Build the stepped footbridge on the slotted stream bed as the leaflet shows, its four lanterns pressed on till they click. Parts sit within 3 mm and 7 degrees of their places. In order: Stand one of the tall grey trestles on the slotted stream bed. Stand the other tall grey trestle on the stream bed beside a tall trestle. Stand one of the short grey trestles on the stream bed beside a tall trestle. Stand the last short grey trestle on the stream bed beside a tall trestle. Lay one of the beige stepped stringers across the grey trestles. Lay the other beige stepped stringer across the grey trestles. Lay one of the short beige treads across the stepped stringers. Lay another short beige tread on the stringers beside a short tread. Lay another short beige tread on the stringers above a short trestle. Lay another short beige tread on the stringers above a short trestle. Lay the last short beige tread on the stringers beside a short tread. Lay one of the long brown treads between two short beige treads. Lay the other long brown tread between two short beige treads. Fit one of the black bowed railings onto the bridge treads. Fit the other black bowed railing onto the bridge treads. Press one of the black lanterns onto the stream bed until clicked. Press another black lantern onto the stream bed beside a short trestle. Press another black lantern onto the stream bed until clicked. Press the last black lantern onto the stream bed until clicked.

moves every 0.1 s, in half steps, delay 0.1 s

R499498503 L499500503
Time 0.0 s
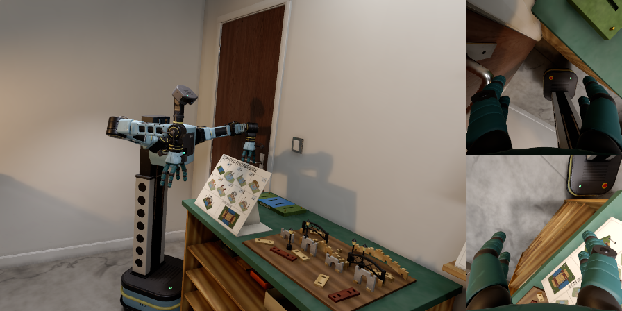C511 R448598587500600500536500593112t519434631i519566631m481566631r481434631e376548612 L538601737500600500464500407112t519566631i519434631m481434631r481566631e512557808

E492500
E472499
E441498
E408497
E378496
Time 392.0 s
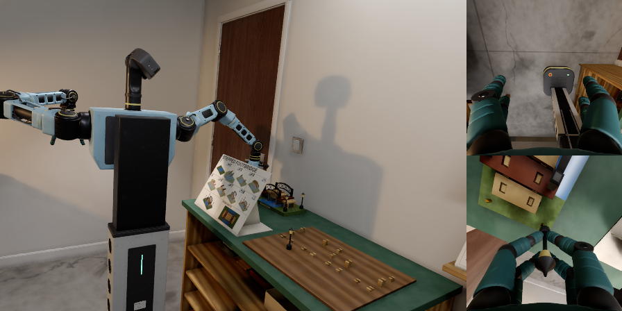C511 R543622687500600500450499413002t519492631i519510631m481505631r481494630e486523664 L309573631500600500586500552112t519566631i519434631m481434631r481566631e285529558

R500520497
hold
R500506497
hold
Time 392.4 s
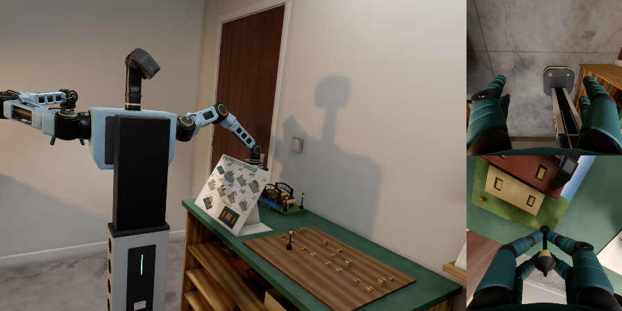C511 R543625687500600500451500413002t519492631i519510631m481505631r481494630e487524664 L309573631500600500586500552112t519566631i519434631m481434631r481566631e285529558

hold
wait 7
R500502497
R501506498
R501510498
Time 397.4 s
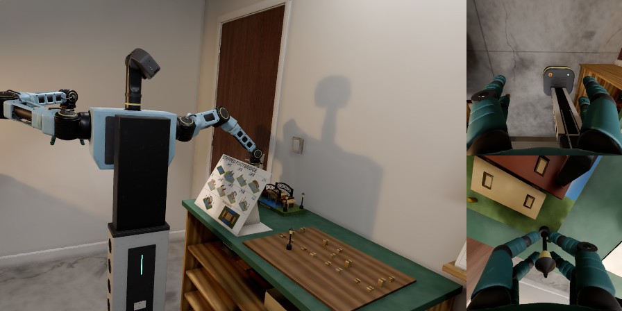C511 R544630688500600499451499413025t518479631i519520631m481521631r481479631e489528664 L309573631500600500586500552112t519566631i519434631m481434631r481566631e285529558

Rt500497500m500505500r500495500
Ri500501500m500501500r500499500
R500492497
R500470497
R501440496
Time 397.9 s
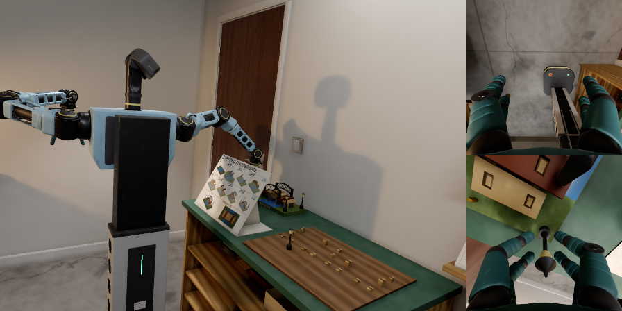C511 R544630688500600499451499413029t518478631i519523631m481524631r481476631e488527664 L309573631500600500586500552112t519566631i519434631m481434631r481566631e285529558

R501404491m500499500r500501500
R504378484
R509366470500502500500
R518366454500504500500
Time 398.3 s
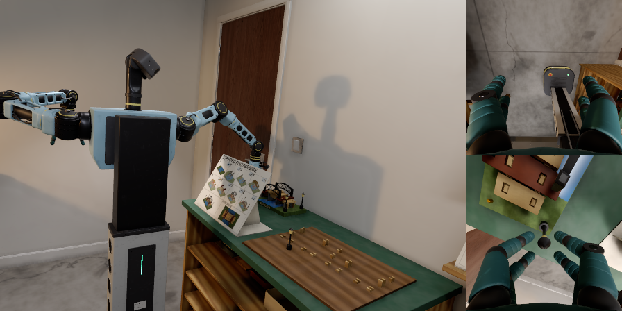C511 R544615687500600499451499413029t518478631i519523631m481523631r481477631e483517663 L309573631500600500586500552112t519566631i519434631m481434631r481566631e285529558

R527378431499508502500
R535398410499510502500
R542428387499512502500
R547456373499512502500
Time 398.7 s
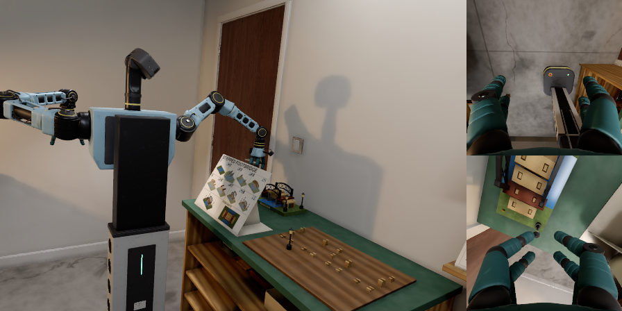C511 R548596676499600500447499415029t518478631i519523631m481523631r481477631e482508659 L309573631500600500586500552112t519566631i519434631m481434631r481566631e285529558

R549482363500512500500
R550500361500514500500
R550510361498514499500
R550512361497514500500
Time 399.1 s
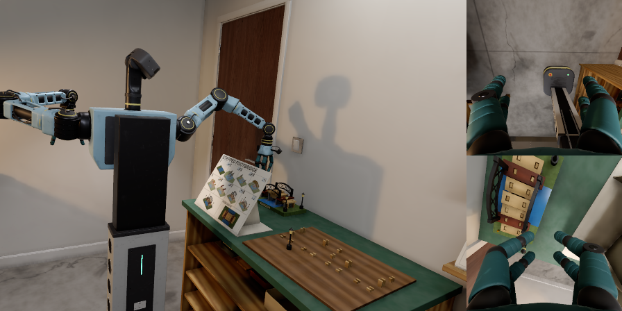C511 R556593655499600500441500419029t518478631i519523631m481523631r481477631e489506653 L309573631500600500586500552112t519566631i519434631m481434631r481566631e285529558

R550512361497514500500
R549512360498514499500e559540473
R549514360498514499500e558558480
R549514360498514499500e561572480
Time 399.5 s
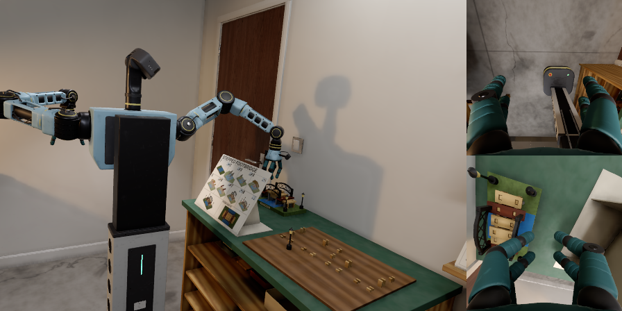C511 R565595633498600500435499424029t518478631i519523631m481523631r481477631e498512649 L309573631500600500586500552112t519566631i519434631m481434631r481566631e285529558

R549512360498514499500e562584476
R544512359498514499500e563594467
R541512357500514497500e562610458
R535512355500514497500e560622444
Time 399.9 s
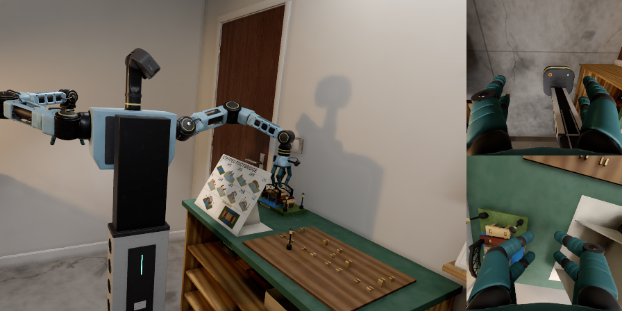C511 R572598610498600500429498430029t518478631i519523631m481523631r481477631e509527644 L309573631500600500586500552112t519566631i519434631m481434631r481566631e285529558

R531512355500514497500e555636426
R523514354500514500500e547636403
R516514354500512500500
R507512350501514498500
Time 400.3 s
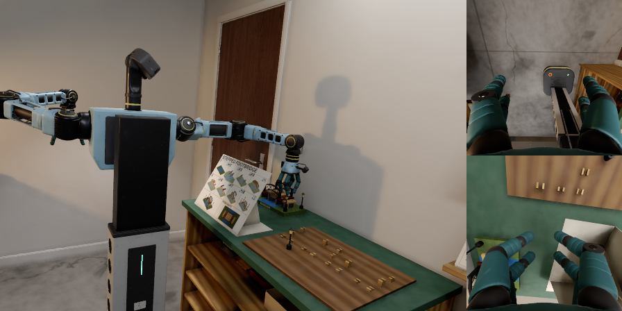C511 R577600588498600500423498436029t518478631i519523631m481523631r481477631e517549630 L309573631500600500586500552112t519566631i519434631m481434631r481566631e285529558

R495510349501514498500
R485510349501514498500
R476510352500514497500
R471510356500514497500
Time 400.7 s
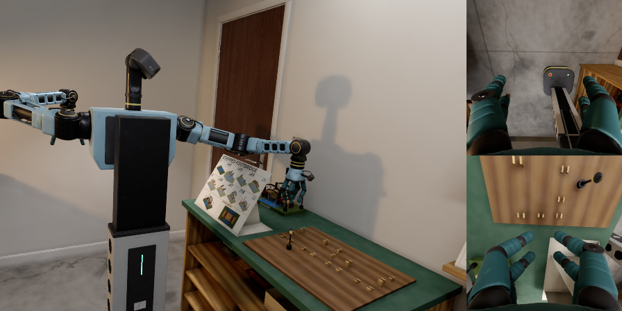C511 R576602561498600500418498442029t518478631i519523631m481523631r481477631e520557610 L309573630500600500586500552112t519566631i519434631m481434631r481566631e285529559

R468516363500514497500
R468524376501512498500
R476538404501510498500
R482546436
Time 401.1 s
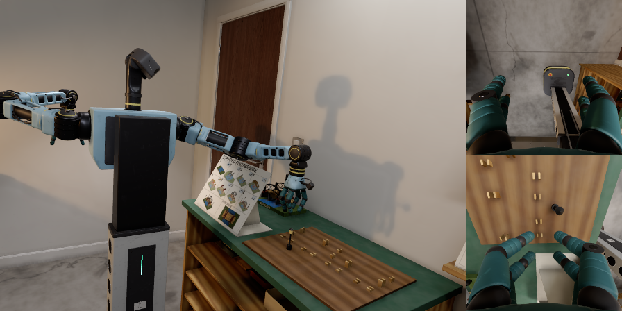C511 R572605542498600501415499447029t518478631i519523631m481523631r481477631e518558593 L309573630500600500586500552112t519566631i519434631m481434631r481566631e285529559

R492544467
R497534488
R500520497
R500510500
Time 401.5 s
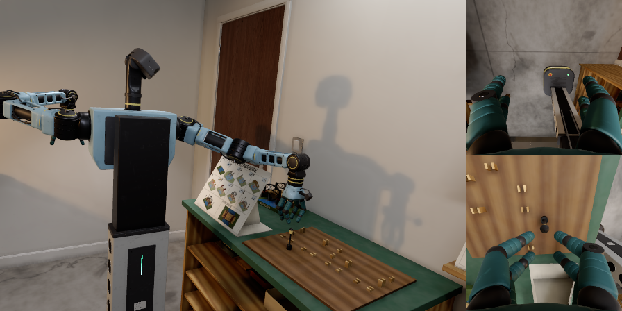C511 R571612536499600501414499449029t518478631i519523631m481523631r481477631e517559589 L309573630500600500586500552112t519566631i519434631m481434631r481566631e285529559

R498504499
hold
hold
hold
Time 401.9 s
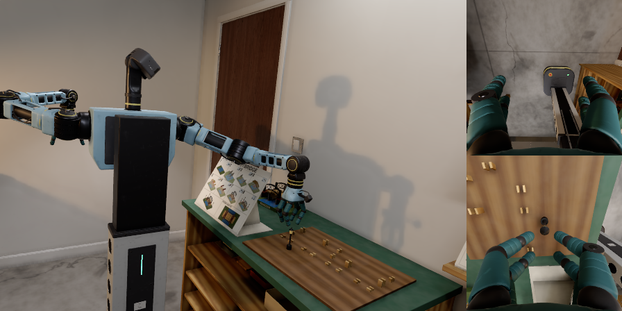C511 R571613536499600501414499449029t518478631i519523631m481523631r481477631e517560590 L309573630500600500586500552112t519566631i519434631m481434631r481566631e285529559

hold
hold
R499500502
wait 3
R496520502498500499500
R495544504
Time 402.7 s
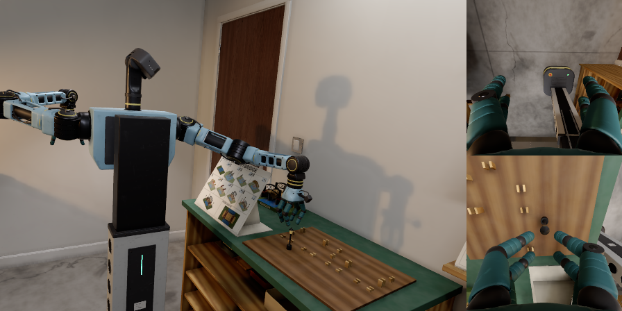C511 R571613537499600501414499449029t518478631i519523631m481523631r481477631e517560590 L309573630500600500586500552112t519566631i519434631m481434631r481566631e285529559

R495572504
R496586502
R498584499
R498574499
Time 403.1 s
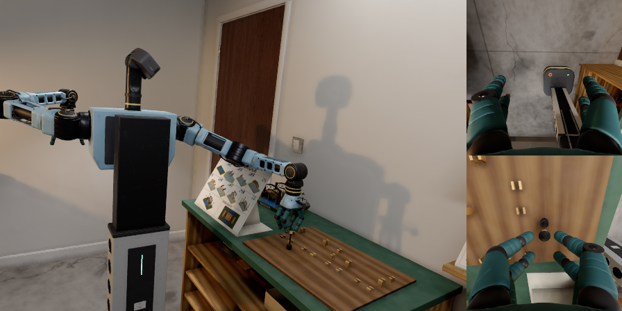C511 R570624537499600500414499449029t518478631i519523631m481523631r481477631e516564590 L309573630500600500586500552112t519566631i519434631m481434631r481566631e285529559

R498552499
R498534499
R498518499
hold
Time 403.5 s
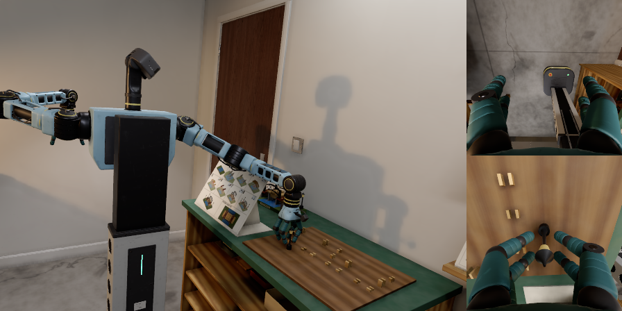C511 R570633537499600500414499449029t518478631i519523631m481523631r481477631e514566588 L309573630500600500586500552112t519566631i519434631m481434631r481566631e285529559

hold
hold
hold
R500500500t500505500i500495500m500495500r500505500
hold
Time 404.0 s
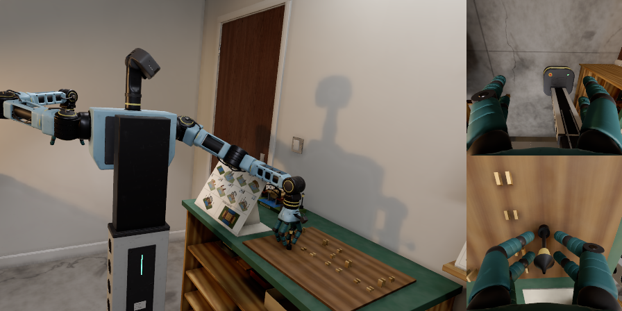C511 R570633537499600500414499449027t518479631i519522631m481522631r481478631e514566588 L309573630500600500586500552112t519566631i519434631m481434631r481566631e285529559

Rt500505500i500495500m500495500r500505500
Rt500505500i500495500m500495500r500505500
Rt500505500i500495500m500495500r500505500
Rt500505500i500495500m500495500r500505500
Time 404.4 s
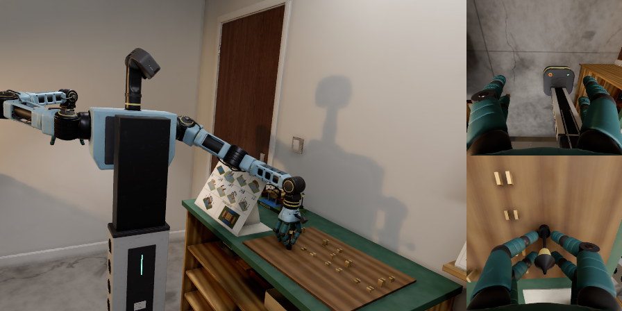C511 R570634537499600500414499449014t518485631i519516631m481516631r481484631e514566587 L309573630500600500586500552112t519566631i519434631m481434631r481566631e285529559

Rt500505500i500495500m500495500r500505500
Rt500505500i500495500m500495500r500505500
Rt500505500i500495500m500495500r500505500
Rt500505500i500495500m500495500r500505500
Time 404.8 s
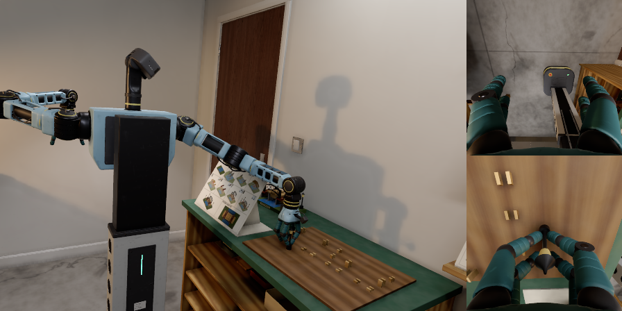C511 R570633537499600500414499449003t518491631i519511631m481510631r481490631e514566587 L309573630500600500586500552112t519566631i519434631m481434631r481566631e285529559

Rt500500499i500499500m500495500r500505500
Rt500502499i500497499m500499500r500501500
Rt500506497i500491496m500494497r500506497
Rt500510496i500485493m500489494r500512494
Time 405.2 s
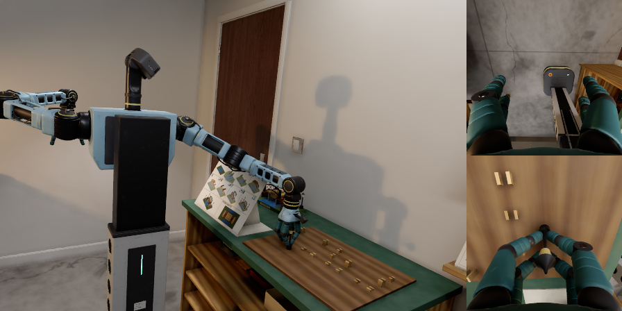C511 R570633537499600500414499449002t518492631i519510632m481507631r481493631e514566588 L309573630500600500586500552112t519566631i519434631m481434631r481566631e285529559

Rt500512495i500482491m500485492r500515492
hold
R498490499m500487493
R500474500e500502510
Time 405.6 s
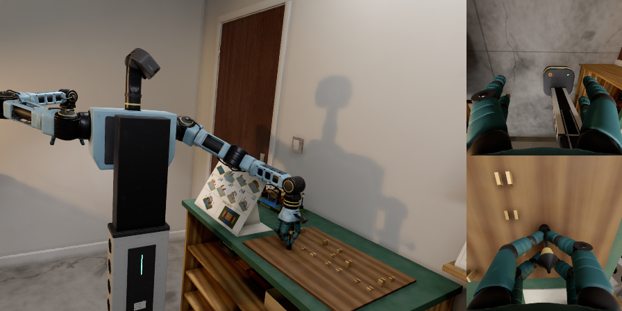C511 R570633537499600500414499449000t518493631i519510631m481506630r481495630e514566588 L309573630500600500586500552112t519566631i519434631m481434631r481566631e285529559

R500448500r500513493
R499420502
R498396499
R498380499
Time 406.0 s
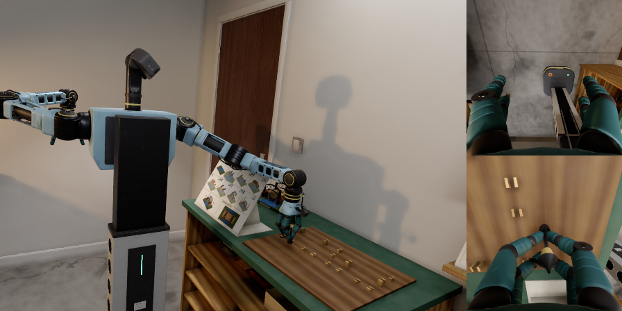C511 R570622537500600500414500449000t518493631i519510631m481506630r481495630e516564591 L309573630500600500586500552112t519566631i519434631m481434631r481566631e285529559

R498378499
R499382502500500500500
R497394500
R499410502
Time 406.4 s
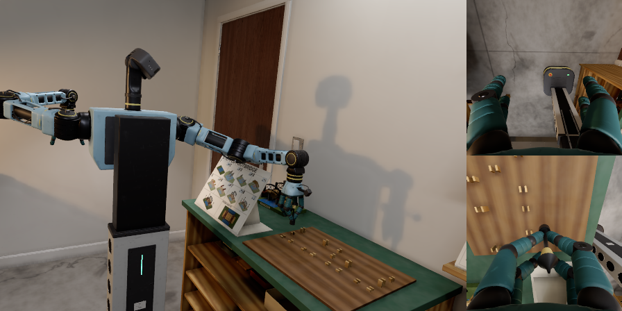C511 R570603537500600499414500449000t518493631i519510631m481506630r481495630e518558593 L309573630500600500586500552112t519566631i519434631m481434631r481566631e285529559

R498432499
R498454499
R498474499
R498486499
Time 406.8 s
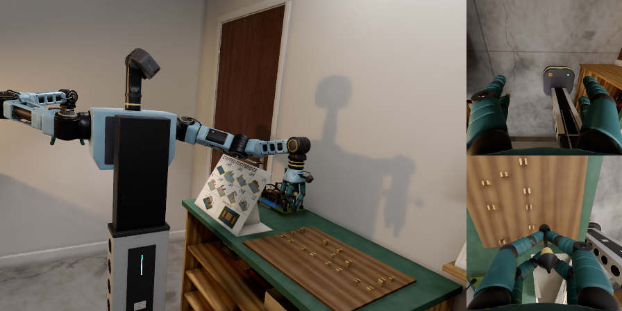C511 R570594537500600499414500449000t518493631i519510631m481506630r481495630e519554592 L309573630500600500586500552112t519566631i519434631m481434631r481566631e285529559

hold
hold
hold
B501499500
B505492500
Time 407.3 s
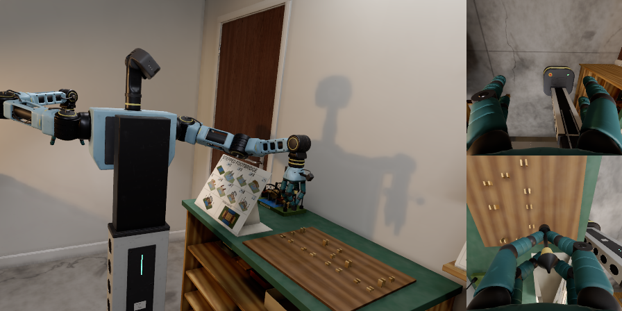C511 R570593537500600500414500449000t518493631i519510631m481506630r481495630e519554592 L309573630500600500586500552112t519566631i519434631m481434631r481566631e285529559

B512479500
B520466500
B525459500
B524461499
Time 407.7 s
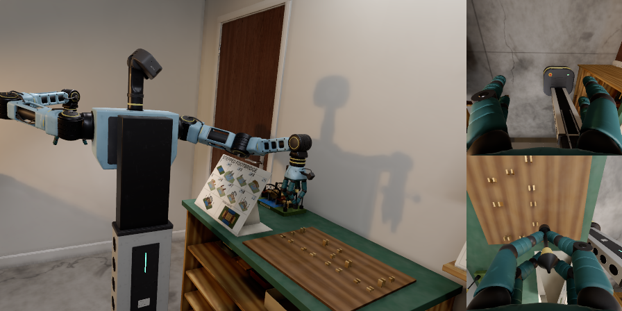C511 R576593549500600500414500449000t518493631i519510631m481506630r481495630e525554604 L315573642500600500586500552112t519566631i519434631m481434631r481566631e292529571

B518470499
B508485500
hold
hold
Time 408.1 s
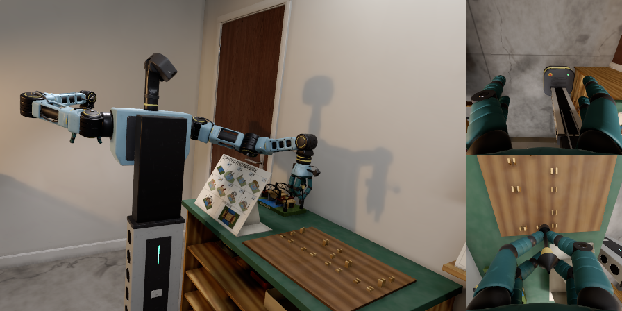C511 R582594559499600499414499449000t518493631i519510631m481506630r481495630e530554612 L321574653500600499586501551112t519566631i519434631m481434631r481566631e296530578

hold
hold
hold
hold
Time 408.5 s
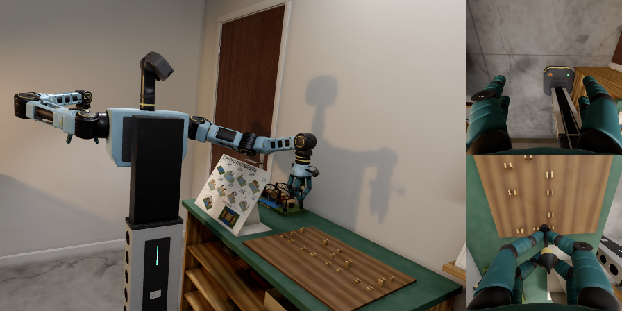C511 R580593556500600500414500449000t518493631i519510631m481506630r481495630e530554612 L319573650500600500586500552112t519566631i519434631m481434631r481566631e296529579

hold
hold
R495488514
R494480540
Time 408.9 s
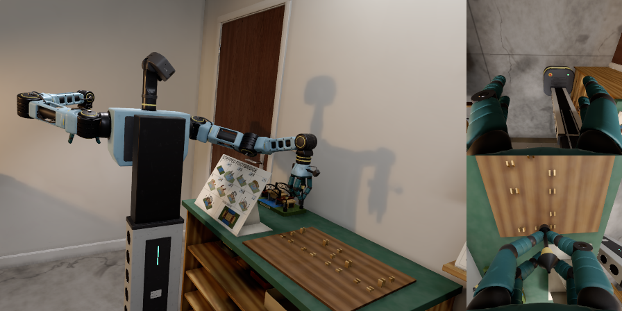C511 R581593557500600500414500449000t518493631i519510631m481506630r481495630e530554612 L320573650500600500586500552112t519566631i519434631m481434631r481566631e296529579

R494482580
R492494610
R489504632
R487506641
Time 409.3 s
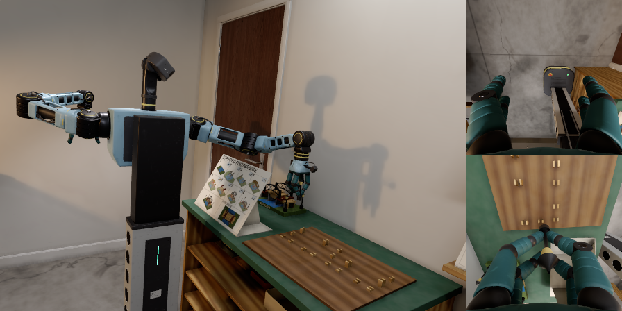C511 R580592569500600499414500449000t518493631i519510631m481506630r481495630e531554629 L320573650500600500586500552112t519566631i519434631m481434631r481566631e296529579

R485506644
R485506644
R485506644t500509496i500482491
R486506643
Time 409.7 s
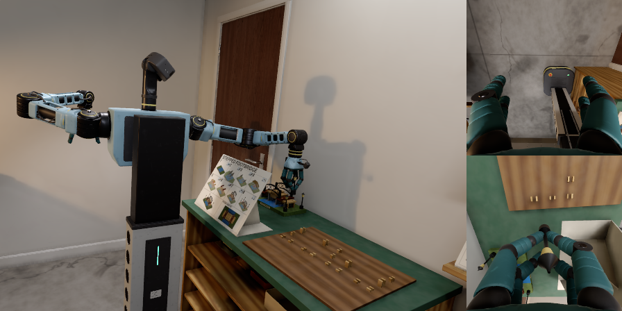C511 R578593593501600499414500449000t518493631i519510631m481506630r481495630e527544653 L320573651500600500586500552112t519566631i519434631m481434631r481566631e296529579

R486506643
R486506643
R487506646
R488506644
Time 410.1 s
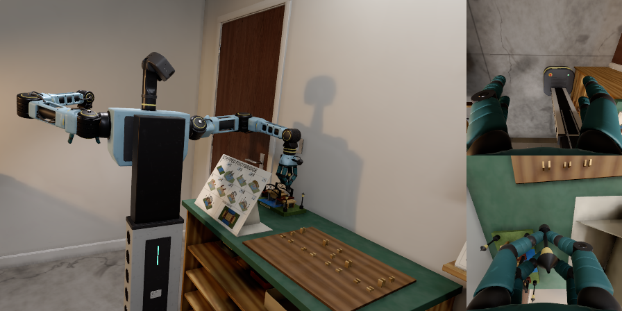C511 R576595616500600499414500450000t518493631i519509631m481506630r481495630e517526666 L320573651500600500586500552112t519566631i519434631m481434631r481566631e296529579

R488506644
R486508643
R486508643
R487508641
